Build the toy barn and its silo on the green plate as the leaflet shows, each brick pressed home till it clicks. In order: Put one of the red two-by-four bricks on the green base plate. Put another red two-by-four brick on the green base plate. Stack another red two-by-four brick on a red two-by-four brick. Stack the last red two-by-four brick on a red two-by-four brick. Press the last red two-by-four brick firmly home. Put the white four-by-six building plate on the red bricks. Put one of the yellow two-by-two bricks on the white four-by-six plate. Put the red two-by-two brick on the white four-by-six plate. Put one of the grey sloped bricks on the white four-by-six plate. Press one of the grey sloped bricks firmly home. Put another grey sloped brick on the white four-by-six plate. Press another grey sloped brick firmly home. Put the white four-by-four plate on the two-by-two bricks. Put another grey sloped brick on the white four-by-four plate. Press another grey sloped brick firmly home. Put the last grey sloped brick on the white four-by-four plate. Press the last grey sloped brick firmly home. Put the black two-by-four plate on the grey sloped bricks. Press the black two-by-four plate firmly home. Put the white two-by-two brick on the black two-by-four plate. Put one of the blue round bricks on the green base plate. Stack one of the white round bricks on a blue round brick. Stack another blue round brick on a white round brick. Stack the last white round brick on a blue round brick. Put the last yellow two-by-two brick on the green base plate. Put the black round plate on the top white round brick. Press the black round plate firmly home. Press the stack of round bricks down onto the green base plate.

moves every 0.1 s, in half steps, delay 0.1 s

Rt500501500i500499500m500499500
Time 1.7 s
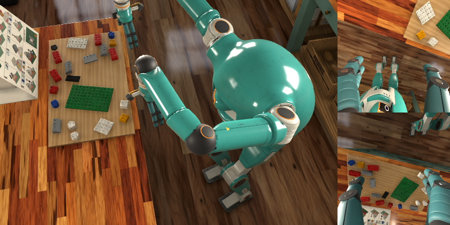C556 R458777538500600500545500411126t500425646i512574647m488574647e505746590 L484786449500600499456501590126t500575645i512426647m488426647e526740389

Rt500509500i500491500m500491500 L506498492
Rt500512500i500488500m500488500 L516496478
Rt500511500i500489500m500489500 L526496463
Rt500508499i500490499m500490499 L532494454
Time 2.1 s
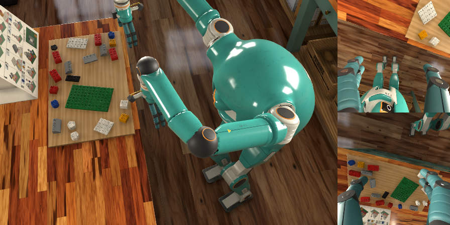C556 R458777538500600500545500411111t500435646i512563647m488563647e505746590 L486786446500600499456501590126t500575645i512426647m488426647e527739386

Rt500506500i500489500m500489500 L538492446
Rt500506500i500489500m500489500 L545490436
Rt500506500i500488500m500488500 L554490425
Rt500507500i500489500m500489500 L563488413
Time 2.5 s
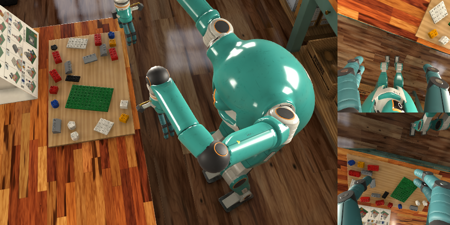C556 R458777538500600500545500411093t500442646i512552647m488552647e505746590 L494784436500600499456500590126t500575645i512426647m488426647e534739374

Rt500508500i500489500m500489500 L568486403e583498417
Rt500508500i500488500m500488500 L574484395e596498420
Rt500509500i500488500m500488500 L577486392e606506423
Rt500509500i500495500m500495500 L577486392e613508433
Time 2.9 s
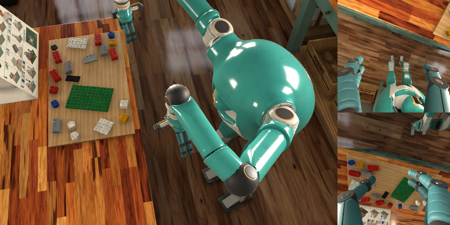C556 R458777538500600500545500411068t500452646i512537647m488537647e505746590 L510781413500600500456500590126t500575645i512426647m488426647e552739357

Rt500509500i500495500m500495500 L575486397e615508445
Rt500511500 L570486403e613508459
Rt500502499i500496499m500496499 L562488411
Rt500512498i500489498m500489498 L555488422
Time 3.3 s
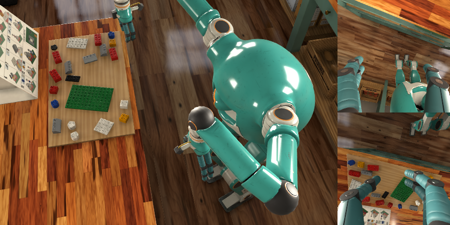C556 R458777538500600500545500411050t500464646i512531647m488531647e505746590 L526778391500600500456500590126t500575645i512426647m488426647e577741344

Rt500502500i500499500m500499500 L546490433
Rt500512498i500493499m500493499 L539492444
Rt500500501i500505501m500505501 L532494454498500501500
L528494462
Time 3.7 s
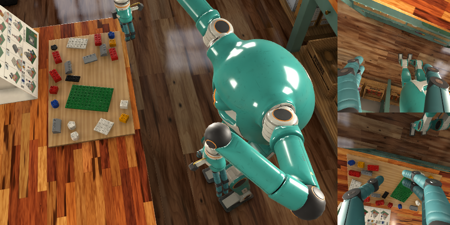C556 R458777538500600500545500411039t500470645i512526646m488526646e505746590 L535776379500600500456500590126t500575645i512426647m488426647e594743341

Ri500505501m500505501 L519496473
Ri500502500m500502500
hold
hold
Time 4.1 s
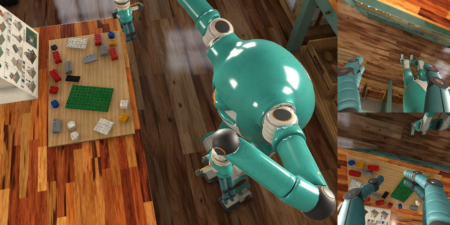C556 R458777538500600500545500411043t500469646i512530647m488530647e505746590 L539775373500600500456500590126t500575645i512426647m488426647e601744341

L500500500
hold
R501502497497500499500
R504504492495498497500
R507506487492498496500
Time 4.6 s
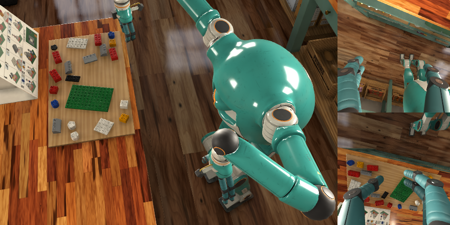C556 R458777538500600499545499411043t500469646i512530647m488530647e505746590 L539775373500600499456501590126t500575645i512426647m488426647e601744341

R509508481488498495500
R513508475483496493500
R516508470481496491500
R518508465478496490500
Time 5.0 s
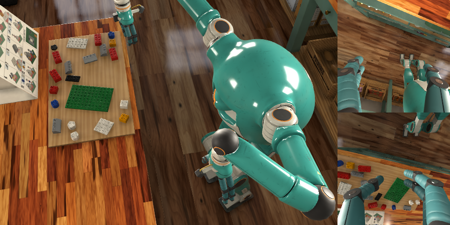C556 R461779533505599489547488413044t500469646i512530647m488530647e506747591 L539775373500600499456501590126t500575645i512426647m488426647e601744341

R522508462474498489500
R524506457469498487500
R527500452466500485500
R528496447463502482500
